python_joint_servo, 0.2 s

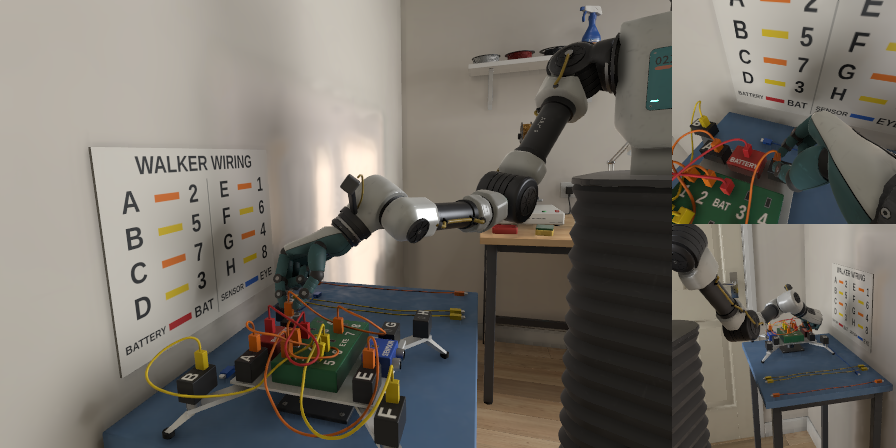R joints 34 10 60 -18 -48 80, 674 -376 105, 52 19 -83, 43 -90 6, 0, tips 16 37 123, 17 59 125, 6 44 63, -10 43 56, -22 42 51. Torso joints 399. Base. Camera 1026 111 324, -67 -72 -16, -73 69 -4
arm.servo_j([0.598, 0.172, 1.045, -0.314, -0.845, 1.394])
arm.gripper.move(0.000)
arm.move_thumb(0.016, 0.037, 0.123)
arm.move_index(0.017, 0.059, 0.125)
arm.move_middle(0.006, 0.044, 0.063)
arm.move_ring(-0.010, 0.043, 0.056)
arm.move_little(-0.022, 0.042, 0.051)
torso.move(0.399)
base.move(0.000, 0.000, 0.000)

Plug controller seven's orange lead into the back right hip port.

arm.servo_j([0.599, 0.171, 1.043, -0.315, -0.844, 1.395])
arm.move_thumb(0.019, 0.060, 0.113)
arm.move_index(0.021, 0.035, 0.114)
arm.move_middle(0.006, 0.045, 0.063)
arm.move_little(-0.022, 0.042, 0.050)
